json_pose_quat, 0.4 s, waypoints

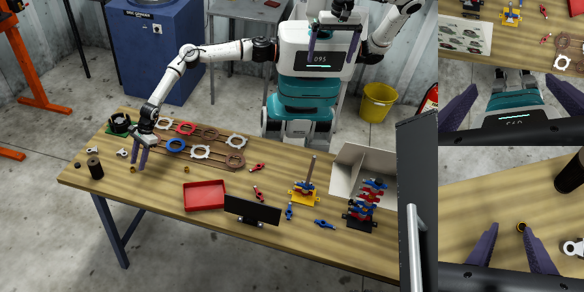R 412 -768 53, 31 -27 -91, -67 -75 0, 47. L 305 -13 533, 0 0 -100, 0 -100 0, 128. Base. Camera 1437 -371 1186, -71 -3 -70, -4 100 0
{"right": {"position": [0.412, -0.768, 0.053], "rotation": [0.073, 0.913, -0.348, 0.199], "gripper": 0.047}, "left": {"position": [0.305, -0.013, 0.533], "rotation": [0.001, 1.000, 0.001, 0.001], "gripper": 0.128}, "base": [0.000, 0.000, 0.000]}

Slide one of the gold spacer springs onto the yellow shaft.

{"right": {"position": [0.409, -0.796, 0.051], "rotation": [0.086, 0.896, -0.388, 0.197]}, "left": {"rotation": [0.001, 1.000, 0.001, 0.000]}}
